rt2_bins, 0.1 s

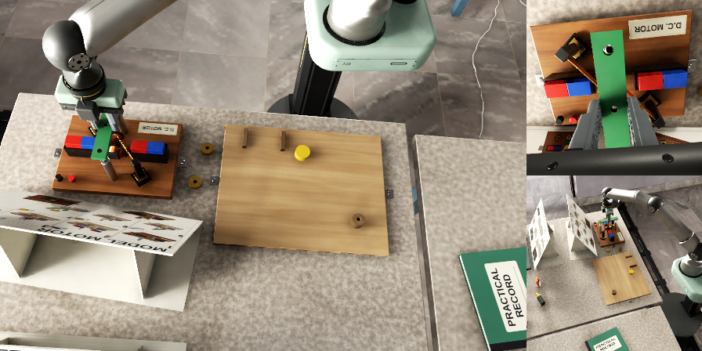R 392 -578 138, 0 0 -100, 11 99 0, 27. Base. Camera 894 -334 923, -43 8 -90, 5 100 6

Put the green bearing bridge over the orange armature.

0 128 128 126 128 128 128 255 128 128 128
